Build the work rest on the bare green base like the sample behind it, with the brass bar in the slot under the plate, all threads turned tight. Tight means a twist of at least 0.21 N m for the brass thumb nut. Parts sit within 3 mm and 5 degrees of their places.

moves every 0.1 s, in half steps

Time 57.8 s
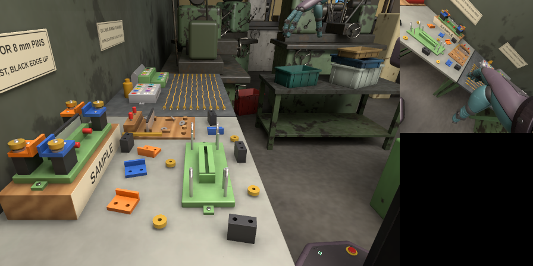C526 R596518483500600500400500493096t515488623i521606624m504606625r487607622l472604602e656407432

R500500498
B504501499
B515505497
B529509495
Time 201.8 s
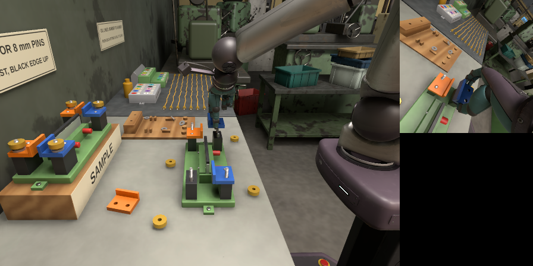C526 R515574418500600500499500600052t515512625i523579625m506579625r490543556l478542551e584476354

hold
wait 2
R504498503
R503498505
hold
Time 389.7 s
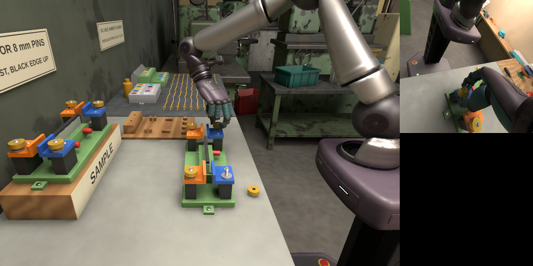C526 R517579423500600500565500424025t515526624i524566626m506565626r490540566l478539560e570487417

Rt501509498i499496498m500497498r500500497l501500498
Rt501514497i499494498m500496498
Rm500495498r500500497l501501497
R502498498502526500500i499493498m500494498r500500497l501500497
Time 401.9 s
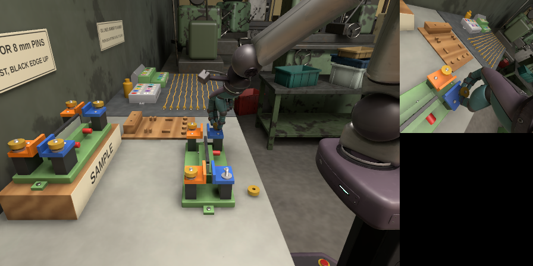C526 R517579422499600499473501596021t516529624i524564625m507566626r490543556l478542551e590472366

R500500500503650496500
R500500498500654498500
R500500498498652498500
R501500496498618500500
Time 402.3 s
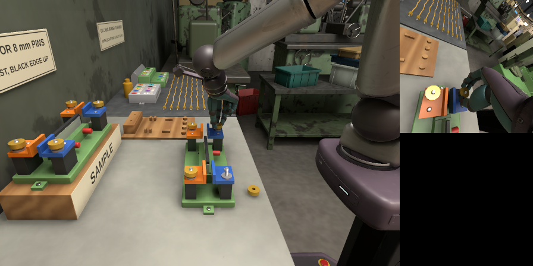C526 R517579423499600501555500584021t516528624i524564625m507566625r490543556l478542551e569483356

R501500496498572500500
hold
hold
hold
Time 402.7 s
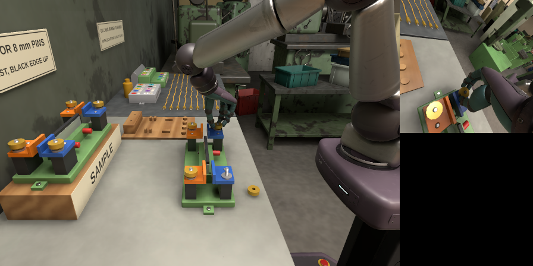C526 R517579423500600501578500562021t515529624i524564625m507566626r490543556l478542551e561488356

hold
R503498496t501507498i499496499m499494498
R503496496498492500500t500502500i500499500m500499500
R502492498500460500500t500498500i500502500m500501500
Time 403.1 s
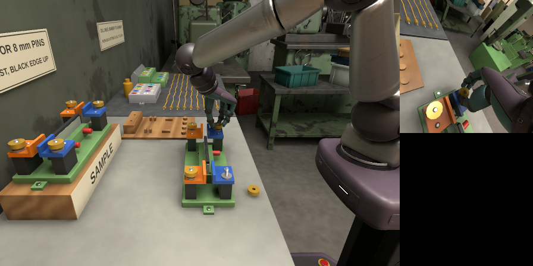C526 R517579423500600500577500563023t515528624i525565626m507568626r490543556l478542551e561488356

R502490498500422500500t500496500i500503500m500503500
R502492498500392500500t500496500i500503500m500503500e597440515
R504494501500378500500t500498500m500503500
R502502500500374500500t500499500i500503500r500499501l500499501
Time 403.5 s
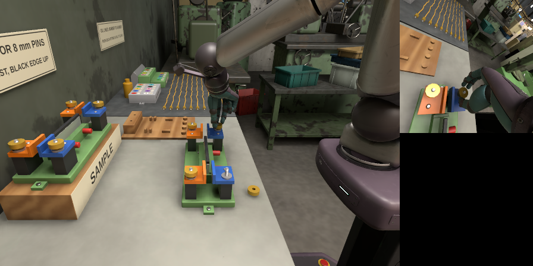C526 R517578423500600500532500595029t515525624i525568626m507571626r490543556l478542551e574480357

R502508500500372500500t500499500m500500499r500500503l500500503
R502512498500372500500i499502499r500498506l500499504
R503514496500378500500i499501500r500499504l501498506
R503512496502410500500r500497504
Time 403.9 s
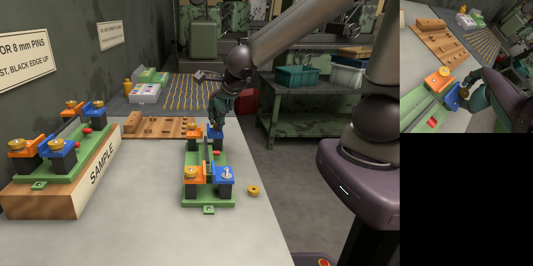C526 R517580423501600499466501594031t515524624i524570625m507570625r490541561l478540556e589472366

Rr500498503
Rr500499503
Rl501500501
Rr500500502
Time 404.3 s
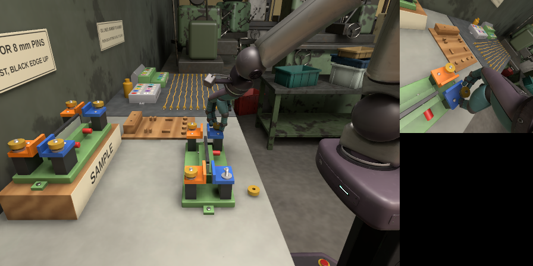C526 R517580422500600501452500588031t515524624i524571626m507570625r490540565l479539559e593471370

Rr500501502l500500501
Rt500501501i500497500m499498500l500500501
Rt500503501i500494500m499495500
Rt500504500i500494500
Rt500505500i500494500m500495500
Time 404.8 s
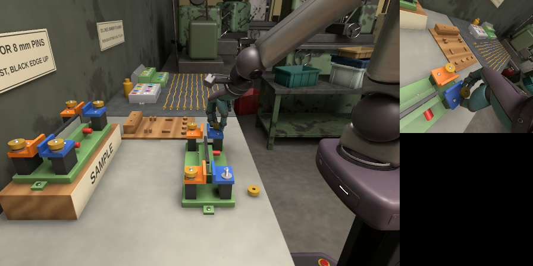C526 R517580422500600501452500588025t515527625i524566626m506567626r490541566l479539560e593471370

Rt500505500i500499500m500501500
Rt500509498i499494498m500496498r500500499l500500499
Rt502522493i498488496m500490496r500500497l500500497
Rt503532486i497481493m500483493l501500497
Rt504533485i497481493r500500497
Rt504533485i497480493m499483493r500500497l501501498
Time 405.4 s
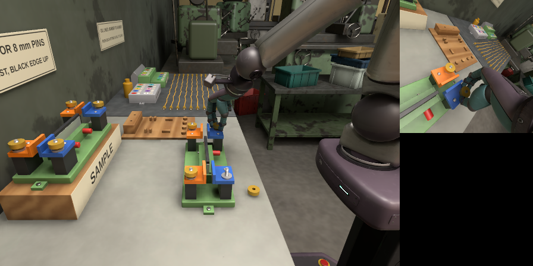C526 R517581422500600501452500588020t515530624i525565625m507565625r490540563l479539557e593471369

Rt504533486l501500498
Rr500500497l500500498
Rr500500497l500500498
R502498502498530500500
R502498502498572500500t505533485r500501497l500501498
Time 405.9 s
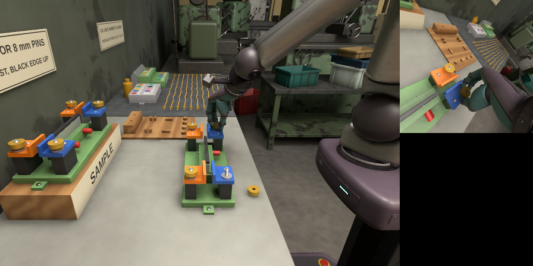C526 R517581422500600500459500591019t514530624i525563625m505565625r490540559l479540554e592471369

R502500500500604500500
R504500501500616500500
R504500501500612500500t508534485i495483494r500501498l500501498
R506500501500602500500
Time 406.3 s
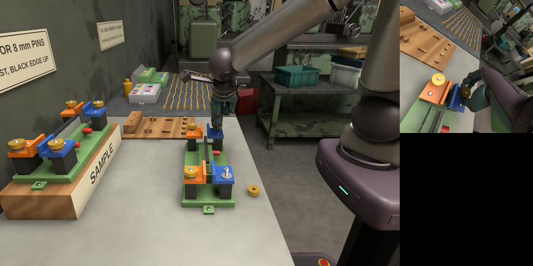C526 R517581422500600500518500598019t509530623i525562625m506565625r490541557l478541552e579477359

R506500499500590500500t513534486r500501499
R506500499500580498500
R506500499498572498500t516534485m499483492r499501500
R504500499498564500500
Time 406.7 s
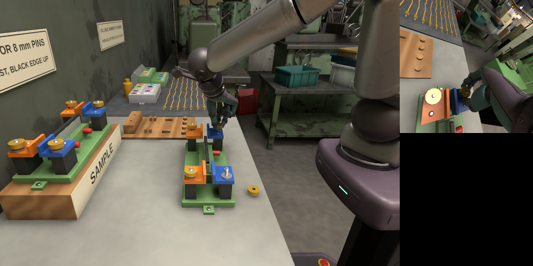C526 R517581423500600501558499581019t507530623i524563625m506565625r490542556l478541551e568484355

R504500499498546500500t518534485i497482493
R502500498498528500500
Rt519533485i495480492m501486494
hold
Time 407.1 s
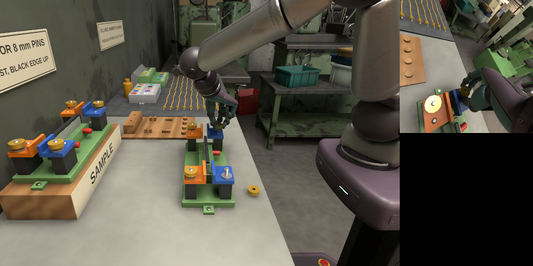C526 R517581422500600500570499571017t508531623i526564626m505563624r490543556l478542551e563487355

Rt520533485i494479491
hold
Rt514523492i496486495m500491496
Rt500506498i499497499m500497499
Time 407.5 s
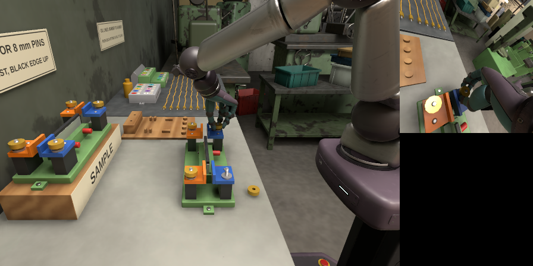C526 R517581422500600500570500571019t516530624i526565626m505564624r490543556l478542551e563487355

Rt492499499i500502500m500501500
R504498501t493497499i500504500m500503500
Rt496493500i500507500m500506500r500500501l500500501
Rt501491500i499508499m501510500r500499502l500499504
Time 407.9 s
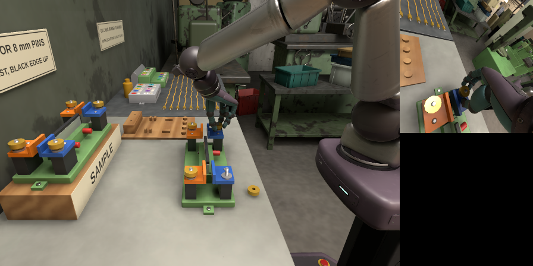C526 R518581422500600500571500570029t509526623i526570626m505568625r490542557l478541551e563487355

Rt504493501i498505500m501507501r500498506l500499503
Rt505497501i498501500m501502501r500499504l501498505
R502500502l501500503
Rt503501501r500500502l500500503
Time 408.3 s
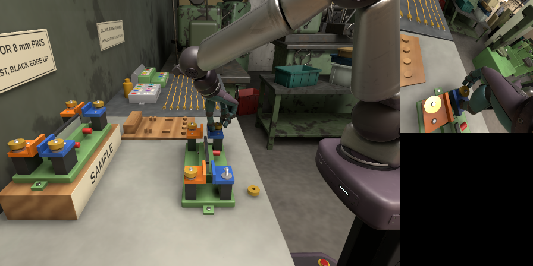C526 R518581422500600500571500570037t513521624i524573626m506573626r490541561l478540556e563487355

R502494502l500500502
R502476502500496500500t503500500r500500502
R498458498498486500500r500500502l501500501
R494450487495464495500r500500502l501500501
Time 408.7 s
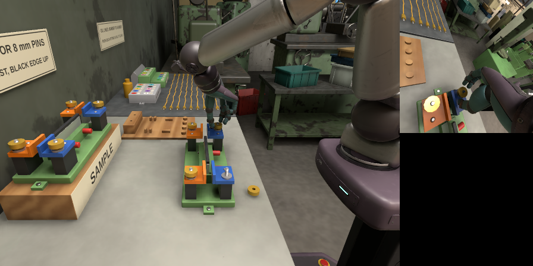C526 R517577422501600499568500573036t516522624i524573626m506572626r490541564l478540558e565485356

R488454476491442492500r500500502
R481464467487424492500t499500500
R478476460485414492500r500499501l500499501
R473488451483410493500
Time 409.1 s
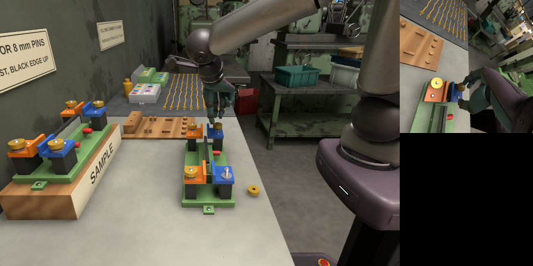C526 R514571416507600494533504594036t515521624i524573626m506572626r490540566l479539559e575479358

R472498445481408493500
R471504439480408497500
R476506433478408499500
R487508431478408500500
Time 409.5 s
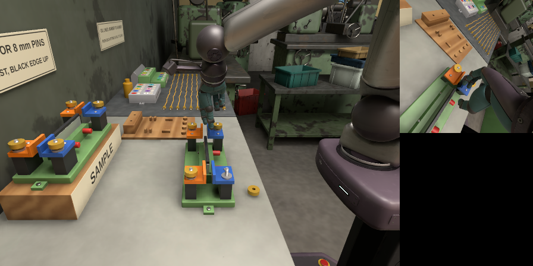C526 R510572406514598488482515597036t515521624i524573626m506572626r490540566l478539560e584474363

R497508429479408505500
R507508432479408507500
R516508436480408509500
R526506441480410511500
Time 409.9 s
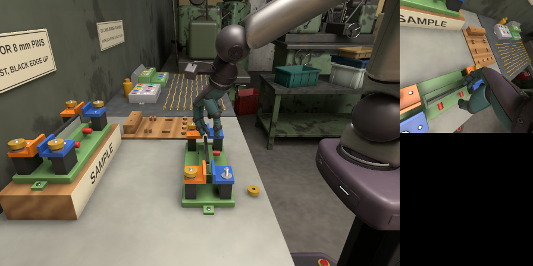C526 R511574395519597485436524573036t515521624i524573626m506572626r490540566l478539560e594470371

R533506447482410513500
R541504448483410516500
R547506449485410518500
R551506449487410520500
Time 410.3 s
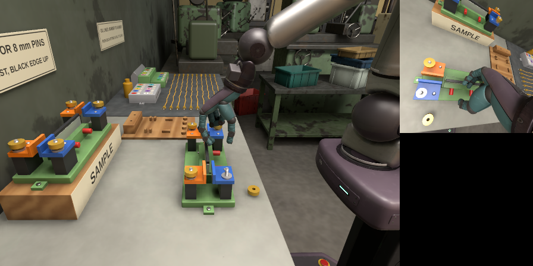C526 R517575385519597485408523531036t515521624i524573626m506572626r490540566l478539560e605469379

R554506452489412520500
R554508454493412521500
R554510454495412521500
R551514458497410522500
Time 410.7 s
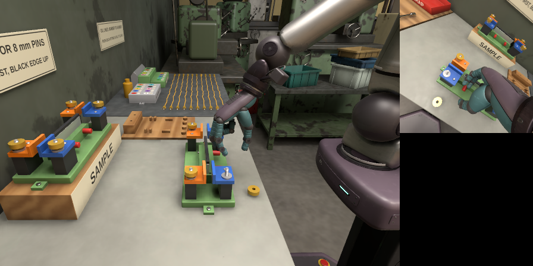C526 R526576378515598489402513482036t515521624i524573626m506572626r490540566l478539560e613468382

R549516459497408522500
R544522463499408522500
R540528464501406520500
R538536468503406521500
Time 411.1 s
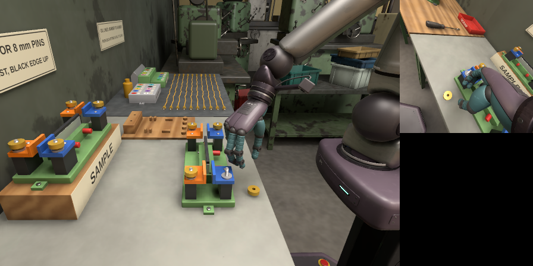C526 R533580372508600495423503436036t515521624i524573626m506572626r490540566l478539560e611468381

R535546471503408519500
R528554478504412515500
R521556483504420511500
R512552490503436509500
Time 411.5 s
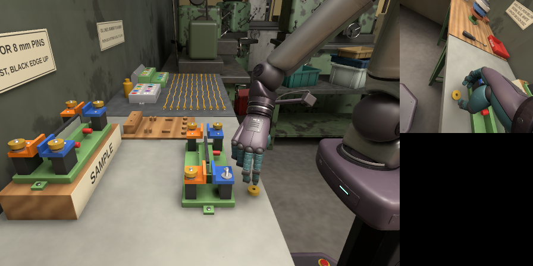C526 R537589368502600499461500408036t515521624i524573626m506572626r490540566l478539560e598469376

R507544497501456504500
R504530499500474502500e449514480
Re472508487
hold
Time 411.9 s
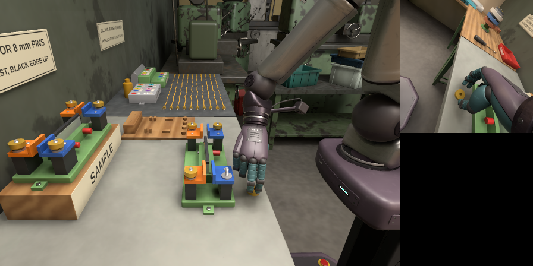C526 R537594368500600500475500403036t515521624i524573626m506572626r490540566l478539560e588472373

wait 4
R502498502
R499498504
hold
hold
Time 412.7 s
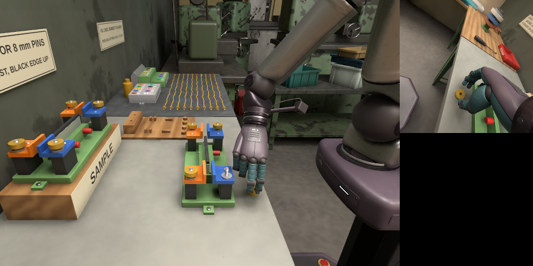C526 R537594368500600500476500403036t515521624i524573626m506572626r490540566l478539560e587472373

hold
R502512502
R502526502
R502532502
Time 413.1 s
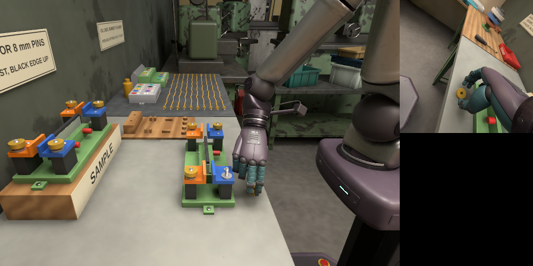C526 R537596368500600500476500403036t515521624i524573626m506572626r490540566l478539560e585472373

R502530500
R502520500
hold
hold
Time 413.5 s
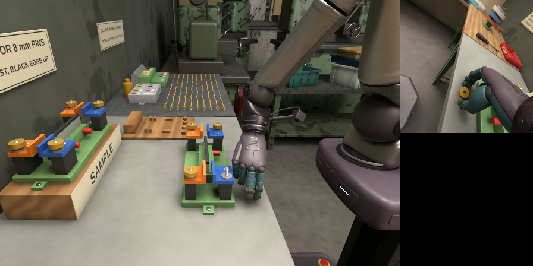C526 R537599368500600500476500403036t515521624i524573626m506572626r490540566l478539560e581474372

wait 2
Rt500505500i500494500m500495500
hold
Ri500494500m500494500
Rt500504500i500494500m500494500
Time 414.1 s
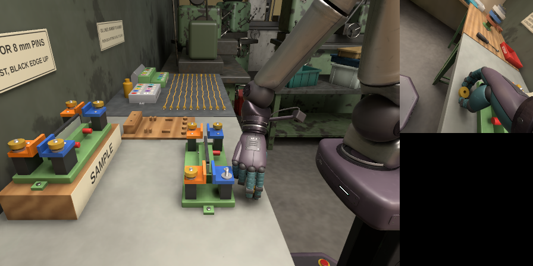C526 R537599368500600500476500403027t515526624i524567626m506567626r490540566l478539560e581474372

Rt500504500i500494500m500494500
Rt500499500i500499500m500494500
Rt500505499i499497499m500498499
Rt501512497i499496498m500497498r500501498l501501498
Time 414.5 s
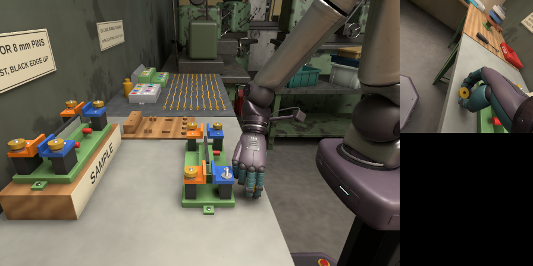C526 R537599368500600500476500403024t515524625i524565626m506563626r490540566l478539560e581474372

Rt501511498m500499498r500500497
Rt501511498m500497498l501501497
R502490502i499495499m500495498r500500497
R500472500500496500500r500500497l501500498
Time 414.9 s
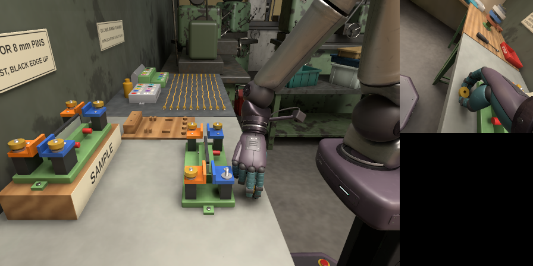C526 R537599368500600500476500403023t515527625i524565625m506565625r490540563l479540557e581474372

R492452497500488500500l500500498
R479436491500476500500r500500497l500500498
R462420484500458500500
R447404477500438500500t500510497i499494498r500501497l500501498
